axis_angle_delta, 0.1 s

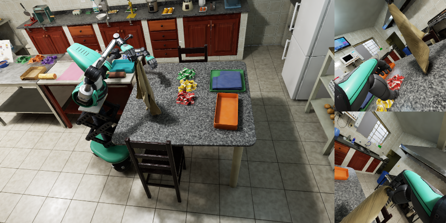R 535 -93 1333, 37 -35 -86, 59 -63 51, 0, tips 15 46 121, 16 63 126, 3 59 125, -12 54 122, -28 56 109. L 542 288 1016, 33 -47 -82, -46 68 -58, 59, tips 15 -10 125, 21 -84 125, 4 -84 125, -13 -85 122, -28 -87 109. Base. Camera 1044 -1476 2109, -18 72 -68, 98 12 -13

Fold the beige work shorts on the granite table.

right position: 0.0 -0.3 0.2; rotation: 0.04 0.13 -0.99 4.5; thumb: 0.4 2.6 -1.5; index: 0.4 -2.4 -1.0; middle: 0.2 -0.9 -0.3; ring: 0.0 0.1 0.0; little: 0.0 0.1 0.0
left position: 0.0 0.0 0.0; gripper: 6.0; thumb: 0.0 0.0 0.0; index: 0.0 0.0 0.0; middle: 0.0 0.0 0.0; ring: 0.0 0.0 0.0; little: 0.0 0.1 0.0
base: 0.0 0.0 0.0
